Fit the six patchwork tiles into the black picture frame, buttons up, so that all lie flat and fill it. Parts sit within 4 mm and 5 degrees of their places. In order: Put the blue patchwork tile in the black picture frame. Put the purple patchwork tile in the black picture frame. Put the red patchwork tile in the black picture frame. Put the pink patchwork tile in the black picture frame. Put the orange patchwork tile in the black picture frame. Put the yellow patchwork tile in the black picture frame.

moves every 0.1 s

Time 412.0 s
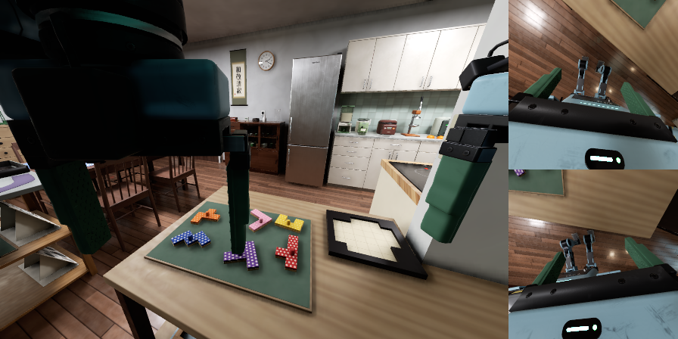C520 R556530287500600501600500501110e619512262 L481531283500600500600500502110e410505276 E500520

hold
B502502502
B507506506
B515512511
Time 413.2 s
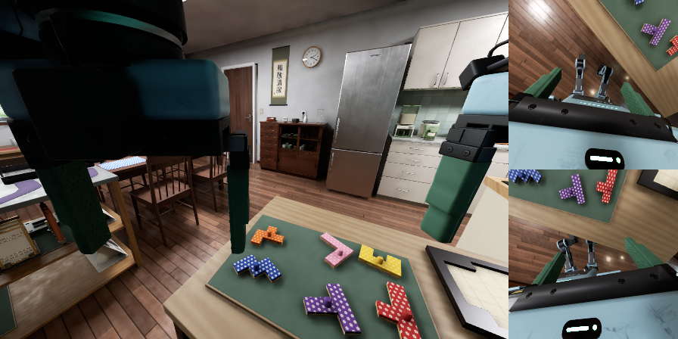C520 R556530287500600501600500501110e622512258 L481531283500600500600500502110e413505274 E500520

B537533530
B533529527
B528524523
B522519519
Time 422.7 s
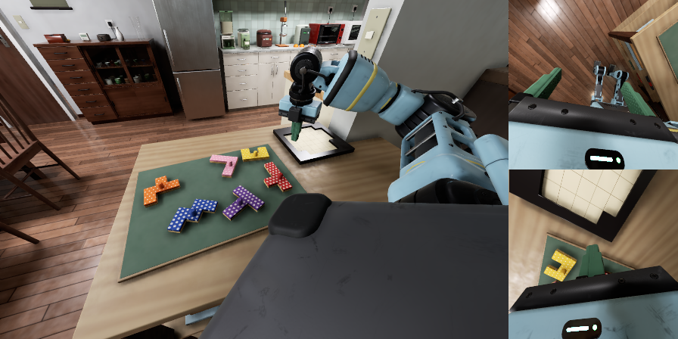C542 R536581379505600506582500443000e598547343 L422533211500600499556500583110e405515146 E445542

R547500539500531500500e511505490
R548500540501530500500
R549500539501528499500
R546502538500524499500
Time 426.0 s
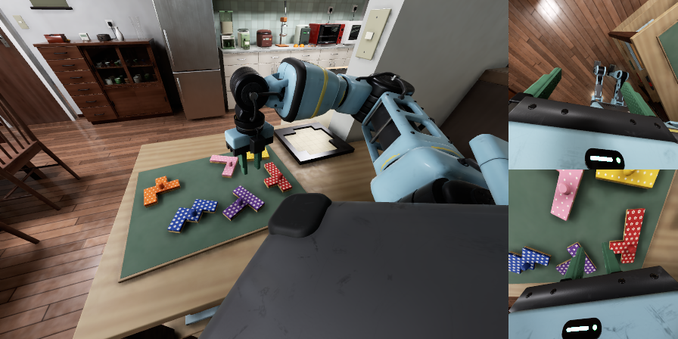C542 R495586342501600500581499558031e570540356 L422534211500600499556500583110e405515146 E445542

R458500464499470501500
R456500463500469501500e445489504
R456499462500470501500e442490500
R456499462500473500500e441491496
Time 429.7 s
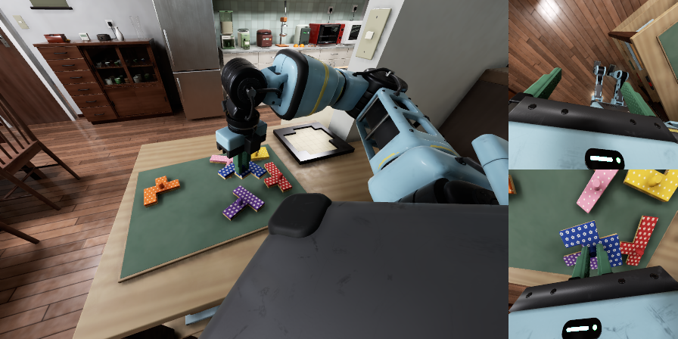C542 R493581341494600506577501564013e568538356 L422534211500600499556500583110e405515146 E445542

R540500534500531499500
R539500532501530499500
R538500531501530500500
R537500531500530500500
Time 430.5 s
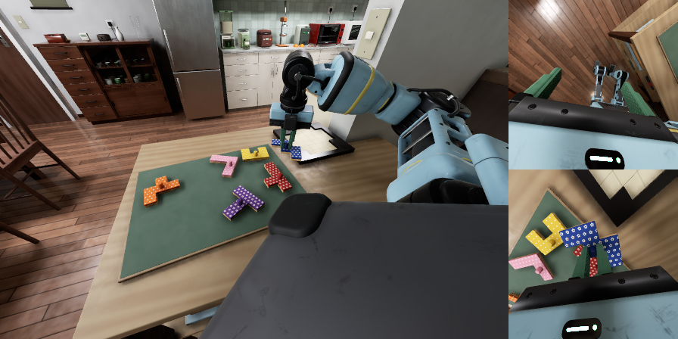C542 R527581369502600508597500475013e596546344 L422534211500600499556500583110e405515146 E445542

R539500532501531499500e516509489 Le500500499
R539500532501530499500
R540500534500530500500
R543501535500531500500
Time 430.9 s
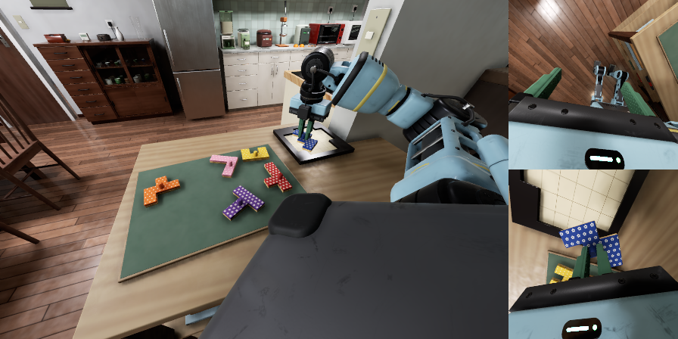C542 R545581384505600506575500434013e602549340 L422534211500600499556500583110e405515146 E445542

R544500537500531500500
R545500538501529499500
R544501537501527499500e499501499
R538505531501521499500e498502501
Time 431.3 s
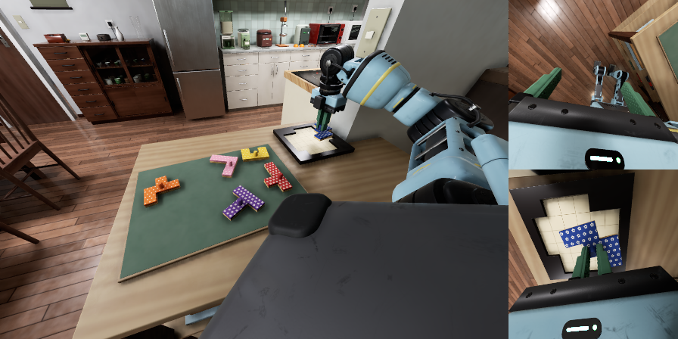C542 R564582399508600503541500409013e604549338 L422533211500600499556500583110e405515146 E445542

R530509526501516500500e497501502
R518512517501510500500
R508512508500506500500
R502508503
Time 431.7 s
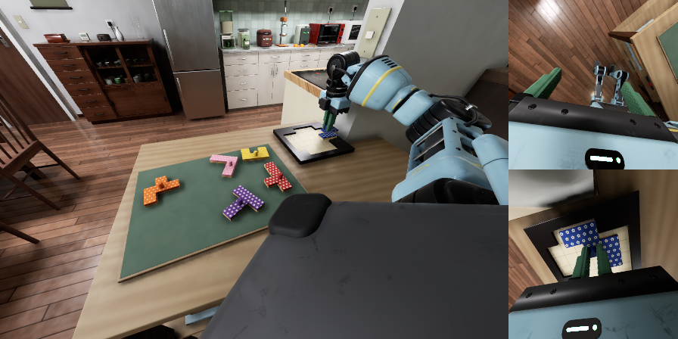C542 R571587405508600502528500404013e603549339 L422533211500600499556500583110e405515146 E445542

R500503501
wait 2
R499501500
R499503500
R499505500
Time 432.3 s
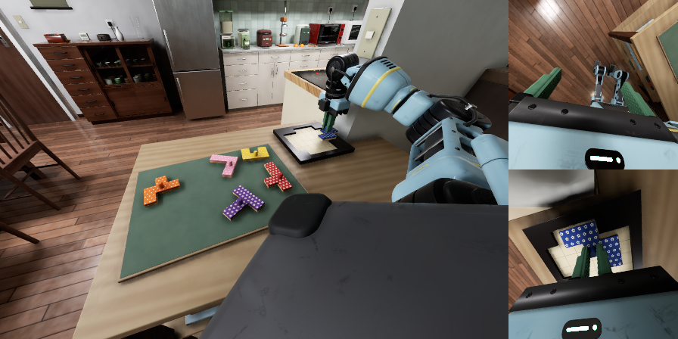C542 R571588405508600502528500404013e603549339 L422533211500600499556500583110e405515146 E445542

R500506500
R500506500
R499505500
R499505500
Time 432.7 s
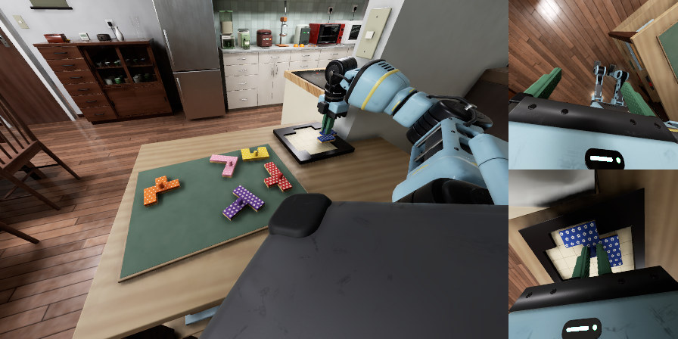C542 R571590406508600502528500404013e604549338 L422533211500600499556500583110e405515146 E445542

R500506500
R501506500
R500505500
R500505500
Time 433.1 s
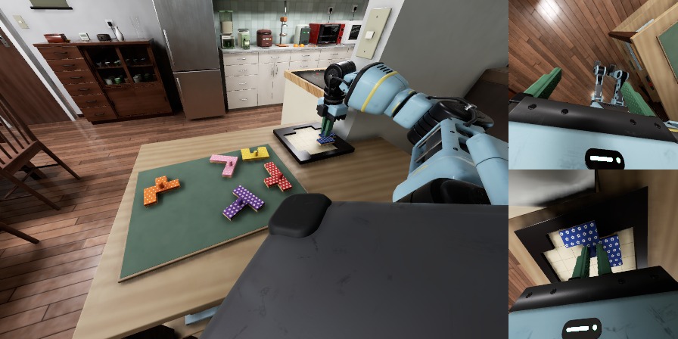C542 R571593406508600502528500404013e604550338 L422533211500600499556500583110e405515146 E445542

R500506500
R500506500
R500505500
R500503500
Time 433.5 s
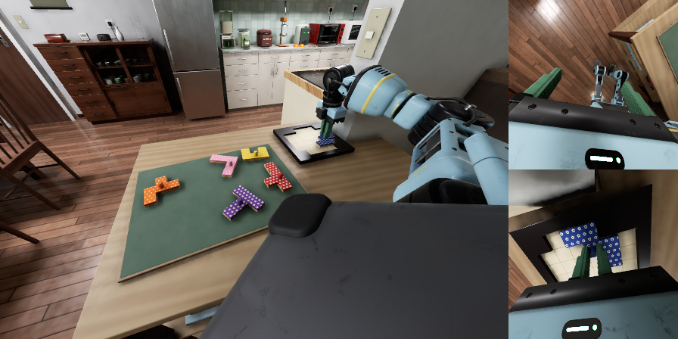C542 R571595406508600502528500404013e604550338 L422533211500600499556500583110e405515146 E445542

hold
hold
R500501500500500500510
R500501500500500500508
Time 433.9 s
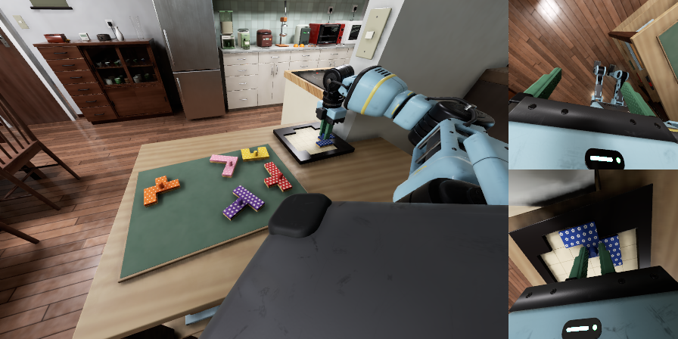C542 R571595406508600502528500404023e604550338 L422533211500600499556500583110e405515146 E445542

hold
hold
R500497500
R500490500
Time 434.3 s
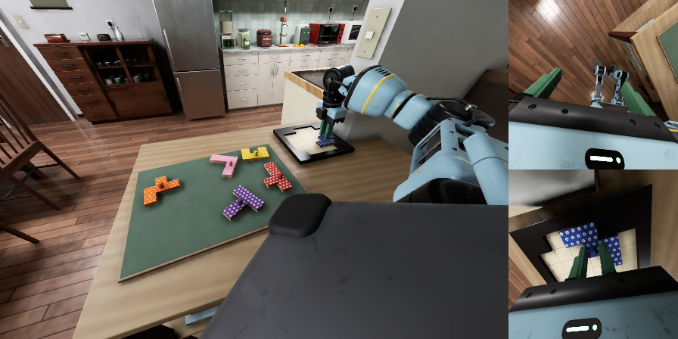C542 R571594405508600502528500404021e604550338 L422533211500600499556500583110e405515146 E445542

R496483497500499501500
R490478490500497501500
R481479480499493501500e502503498 Le500500499
R470486469498487501500e503504497
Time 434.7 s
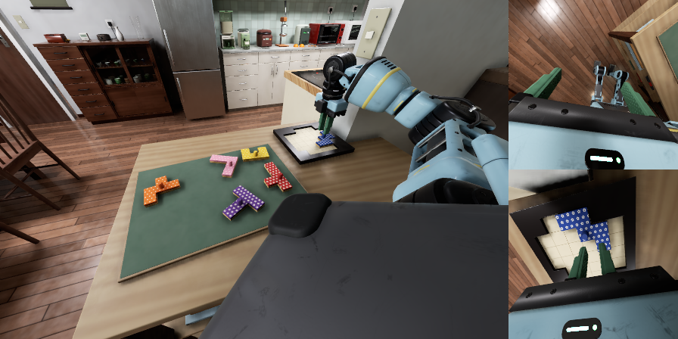C542 R565586399506600502536500407021e605550338 L422534211500600499556500583110e405515146 E445542

R462494462498483501503e503503497
R458498458498480501500e502502498
R458500457498478502504e500501500
R458501456498476502500e497498503
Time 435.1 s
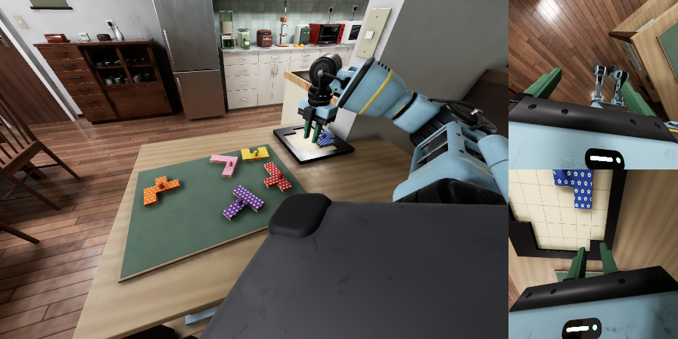C542 R547585381504600502563499422025e605551337 L422534211500600499556500583110e405515146 E445542

R459501457498475502500e492498506
R457500457498474502500
R457500457498474502504
R458501457498473501500
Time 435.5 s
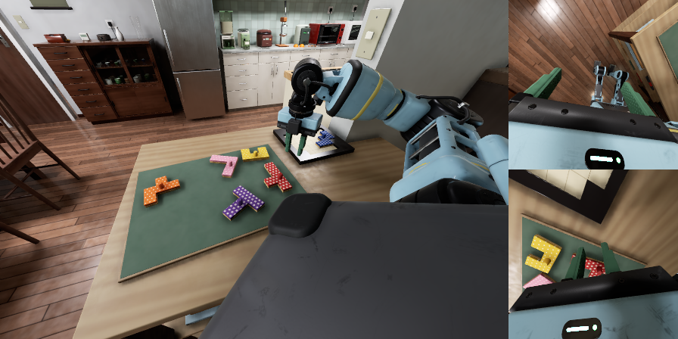C542 R529585362501600501588499452029e601549341 L422534211500600499556500583110e405515146 E445542

R458500457499473501500
R458500457499474501500
R457501457499475501500
R458501457499476501500
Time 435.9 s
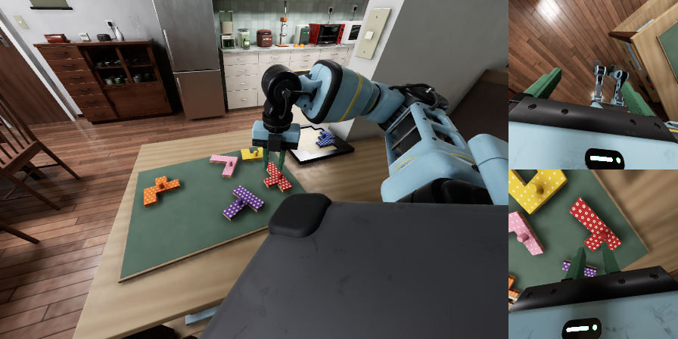C542 R511585344500600501599500489029e588544349 L422534211500600499556500583110e405515146 E445542

R459500457499477500503e454484519
R460501459499479500500e450482516
R463503463499482501500
R469505468499486500500
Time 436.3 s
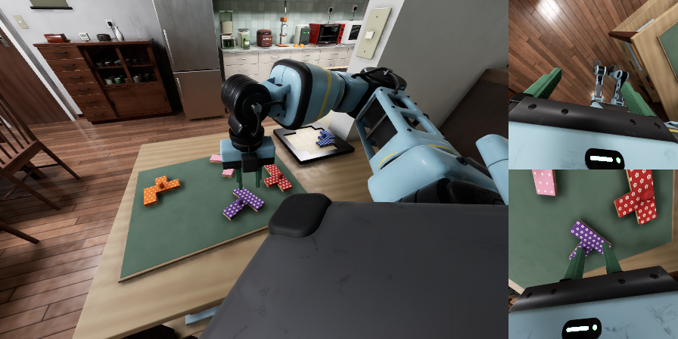C542 R494586326500600500598500519032e567538356 L422534211500600499556500583110e405515146 E445542

R478506477500491500500
R486509486500494501500
R493508493
R498504498499499500500
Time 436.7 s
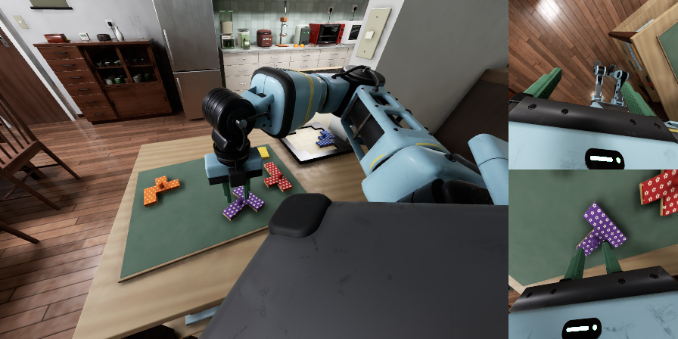C542 R489589321500600500597500526032e557537357 L422533211500600499556500583110e405515146 E445542

hold
hold
R500500500
R501501501500500500495
R502503504
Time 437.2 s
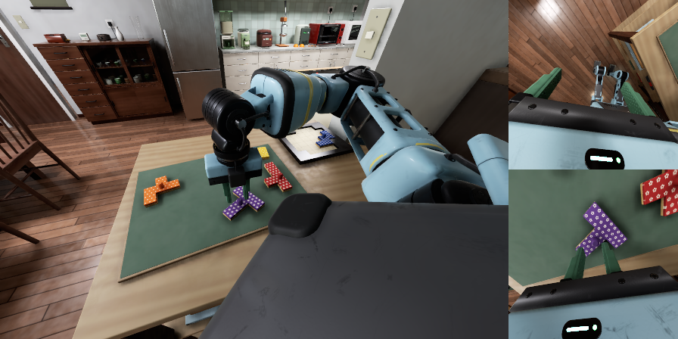C542 R489589321500600500596500526027e557537357 L422533211500600499556500583110e405515146 E445542

R502507505
R502512504
R501514503
R500511501
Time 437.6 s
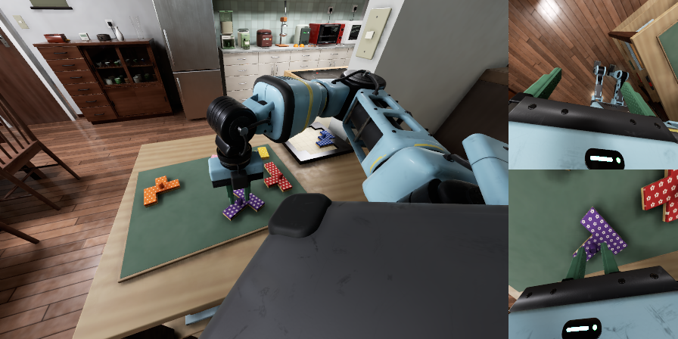C542 R490594323500600500596500526027e558539358 L422533211500600499556500583110e405515146 E445542

R500508500
R500505500
R500502500500500501472
hold
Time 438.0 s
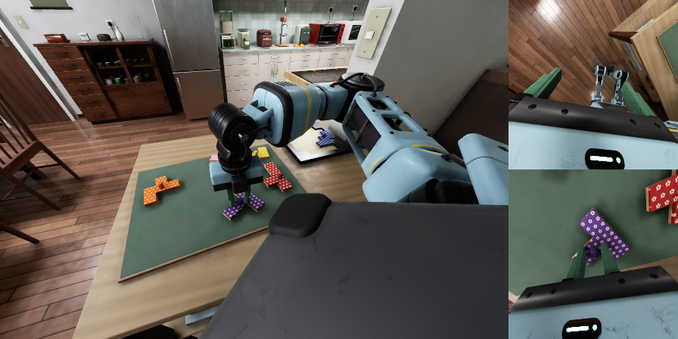C542 R490596323500600500596500526024e559540358 L422533211500600499556500583110e405515146 E445542

R500500500500500500500
hold
R500496500
R500490500e500493498
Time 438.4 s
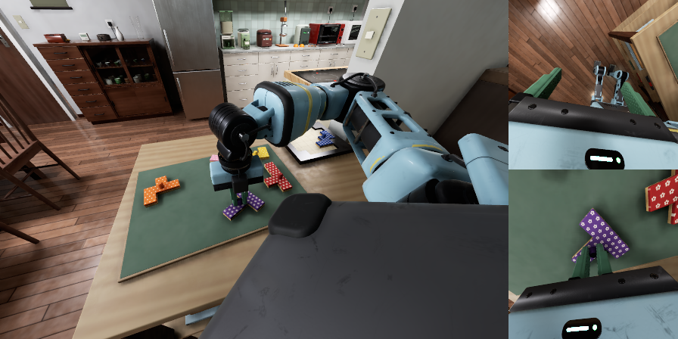C542 R490595323500600500596500526013e559540358 L422533211500600499556500583110e405515146 E445542

R501481502
R504471506
R511470518500502500500
R520477534500505500500
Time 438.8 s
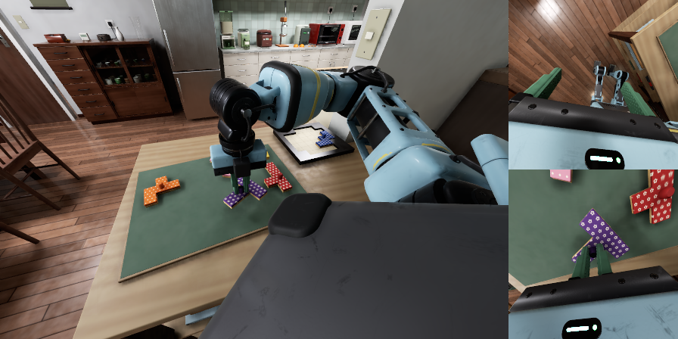C542 R492585327500600500597500525013e563537357 L422534211500600499556500583110e405515146 E445542

R527487546500506500500
R531494551500507500500
R532499552501509499500
R531501552501509499500
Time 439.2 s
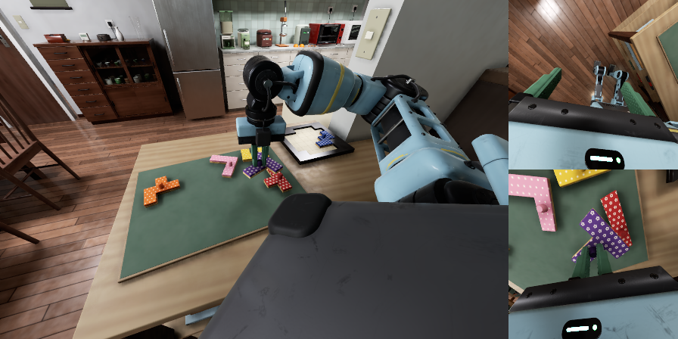C542 R505581348500600500599500514013e580542352 L422534211500600499556500583110e405515146 E445542

R531500553501509500500
R531500554501510500500
R532500554500510500500
R531501553500510500500
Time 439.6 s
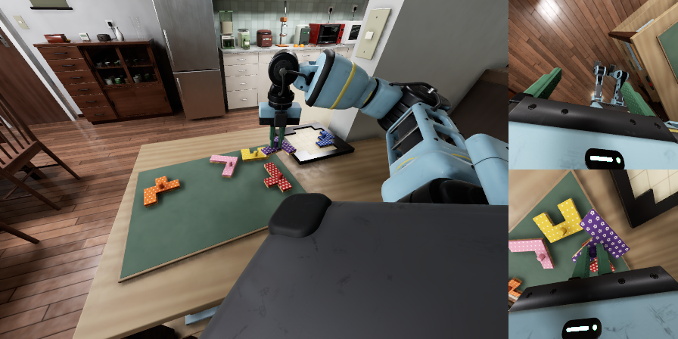C542 R518581371500600499600500500013e590545348 L422534211500600499556500583110e405515146 E445542

R531501553501510500500
R531500553501509499500
R531500553501509499500
R530502552501508500500
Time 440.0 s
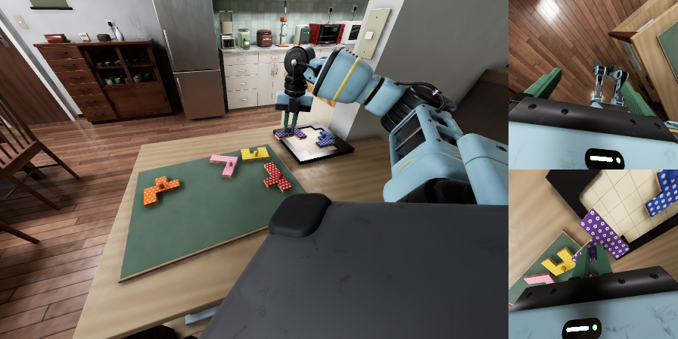C542 R532581394500600499599500486013e590545348 L422534211500600499556500583110e405515146 E445542

R527504547502506500500
R523507540502505499500
R515511529501504499500
R507513516
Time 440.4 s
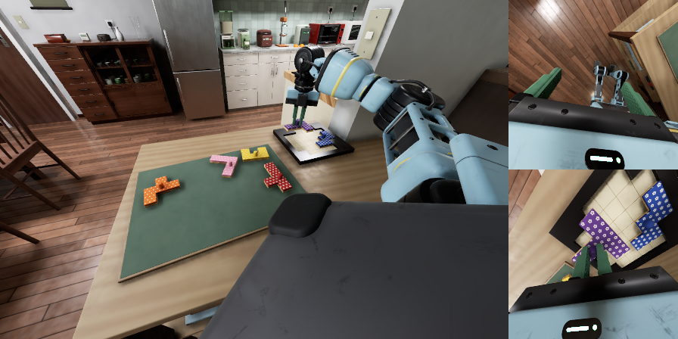C542 R542584411500600499598500478013e586545350 L422534211500600499556500583110e405515146 E445542

R503511507501501500500
R500505502
hold
hold
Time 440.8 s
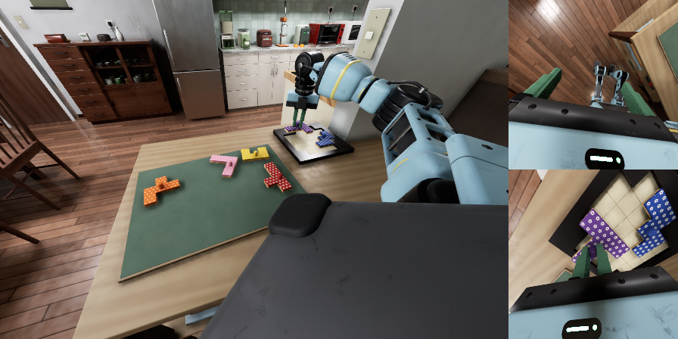C542 R543587412500600500597500477013e586545350 L422534211500600499556500583110e405515146 E445542

hold
R500501500
R500503500
R500505501
R499506501
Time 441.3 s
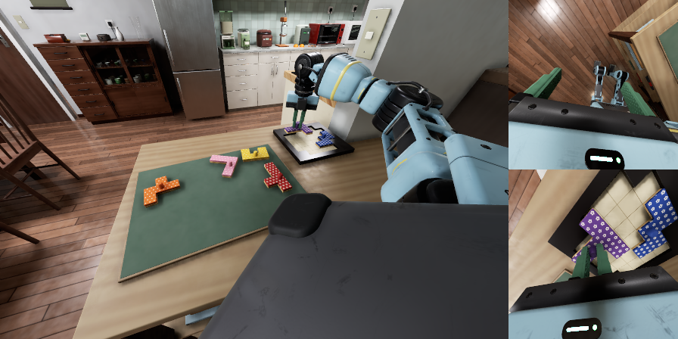C542 R543588413500600500597500477013e586545350 L422534211500600499556500583110e405515146 E445542

R499506501
R500506500
R500505500500501500500
R500505500
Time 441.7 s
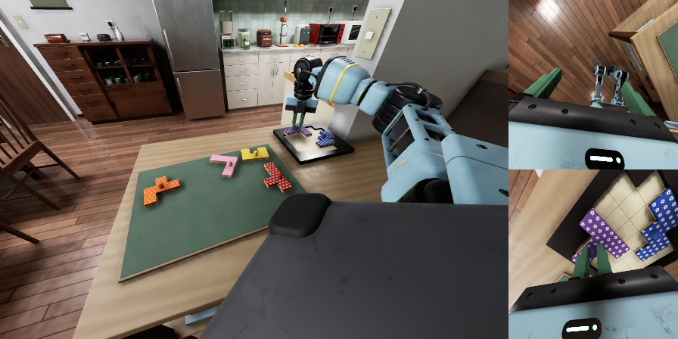C542 R543591413500600500597500476013e586546350 L422534211500600499556500583110e405515146 E445542

R500505500
R500506500
R500506500
R500506500
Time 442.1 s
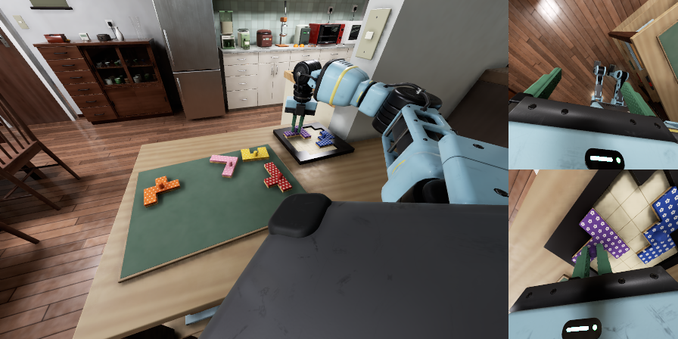C542 R543594413500600500597500476013e587546350 L422534211500600499556500583110e405515146 E445542

R500505500
R500505500
R500505500
hold
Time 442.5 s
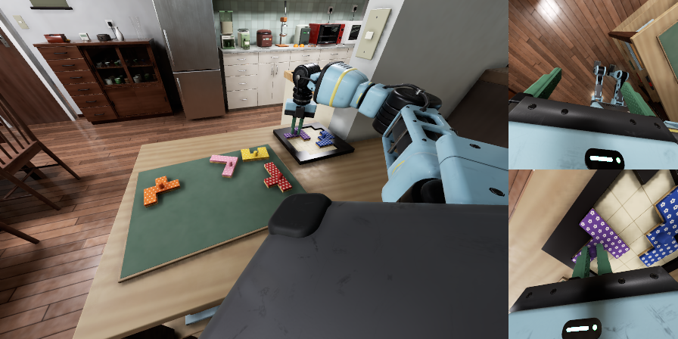C542 R543596413500600500597500476013e587546350 L422534211500600499556500583110e405515146 E445542

hold
hold
R500501500500500500510
R500501500500500500508
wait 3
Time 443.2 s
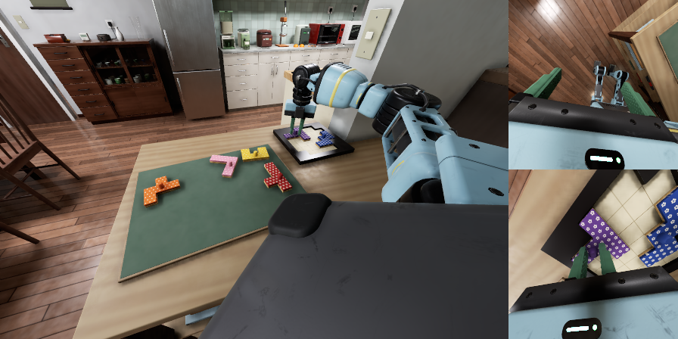C542 R543596413500600500597500476021e587546350 L422534211500600499556500583110e405515146 E445542

hold
R500497500
R500490500
R498482495500498500500
R495477485500495500500
